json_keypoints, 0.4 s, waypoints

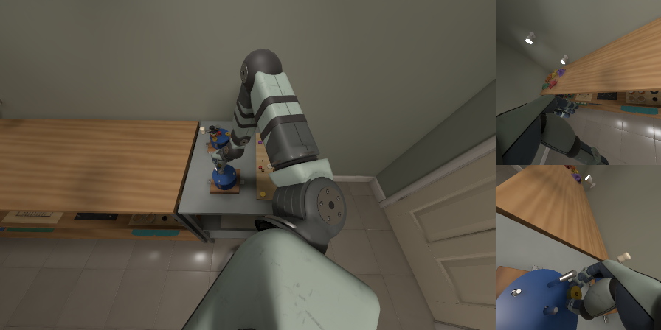R 462 -342 89, -1 1 -100, 100 -5 -1, 15, tips 7 24 104, 20 49 104, 7 55 105, -8 34 49. L 511 278 422, 0 0 -100, -100 0 0, 81, tips 13 10 103, 18 -89 104, 3 -89 105, -11 -90 102. Base. Head -54 55. Camera 96 -58 734, 33 -46 -82, -81 -59 0
{"right": {"points": [462.8, -342.8, 208.8, 444.2, -341.0, 88.9, 478.9, -342.8, 88.6], "thumb": [7.2, 24.4, 103.8], "index": [19.8, 48.5, 104.3], "middle": [6.7, 54.9, 105.4], "ring": [-8.5, 34.4, 49.0]}, "left": {"points": [510.9, 277.6, 542.2, 460.4, 277.6, 422.2, 561.0, 277.5, 422.1], "thumb": [12.6, 10.3, 103.3], "index": [17.7, -89.0, 104.3], "middle": [3.4, -89.5, 105.3], "ring": [-10.6, -90.1, 102.1]}, "base": [0.0, 0.0, 0.000], "head": [-0.945, 0.961]}

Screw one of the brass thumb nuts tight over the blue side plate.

{"right": {"points": [462.8, -344.2, 209.1, 454.8, -338.0, 89.1, 470.5, -350.3, 89.1], "thumb": [20.3, 49.7, 94.7], "index": [17.6, 41.0, 101.0], "middle": [4.7, 39.9, 98.4], "ring": [-8.5, 35.4, 47.0]}, "left": {"points": [511.4, 278.0, 541.8, 461.0, 278.0, 421.8, 561.6, 277.9, 421.7]}, "base": [-0.2, -0.1, -0.001]}
